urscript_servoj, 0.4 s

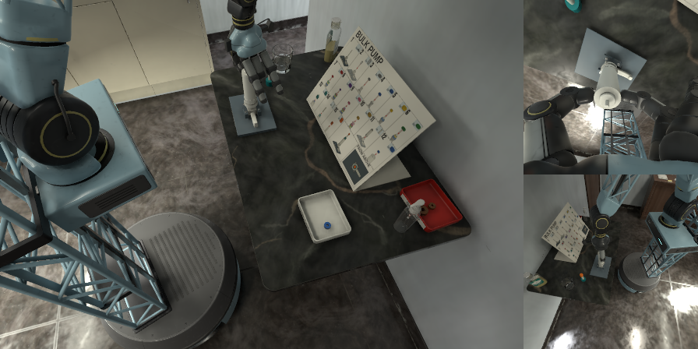R joints -23 28 -9 123 9 30 95, 574 146 918, 0 0 -100, 4 -100 0, 38, tips 0 -37 159, 30 125 157, 0 24 161, -30 124 157. Torso joints 512. Camera 202 -561 1551, 27 48 -83, 84 -54 -4
servoj([-0.4088, 0.4850, -0.1575, 2.1453, 0.1529, 0.5210, 1.6635])
rq_move(191)
set_thumb([0.000, -0.037, 0.159])
set_index([0.030, 0.125, 0.157])
set_middle([0.000, 0.024, 0.161])
set_ring([-0.030, 0.124, 0.157])
set_torso([0.512])

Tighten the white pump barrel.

servoj([-0.4214, 0.4848, -0.1700, 2.1453, 0.1645, 0.5228, 1.6986])
rq_move(223)
set_thumb([0.000, -0.019, 0.152])
set_index([0.030, 0.115, 0.164])
set_middle([0.000, -0.002, 0.145])
set_ring([-0.030, 0.116, 0.164])
